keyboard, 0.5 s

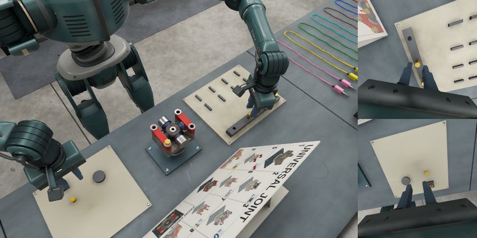R -270 599 209, 0 100 -1, -78 0 -63, 27. L 251 647 468, 0 100 1, -14 -1 99, 27. Base. Camera 716, 1 83 55, 100 -1 0

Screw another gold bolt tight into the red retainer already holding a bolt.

L> a1 f16
